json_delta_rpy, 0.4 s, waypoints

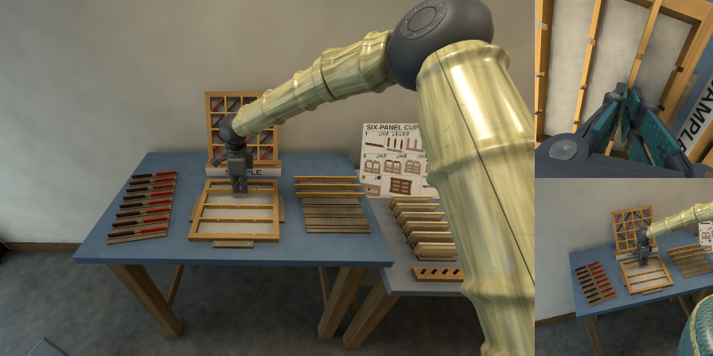R 761 192 48, 0 1 -100, 99 12 0, 5. Base. Camera 173 11 604, 76 11 -64, 14 -99 0

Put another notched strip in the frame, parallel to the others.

{"arm": {"position": {"x": -0.4, "y": 0.1, "z": -8.8}, "grip": 0.00}, "base": {"forward": -0.1, "left": 0.1, "turn_left": 0.0}}
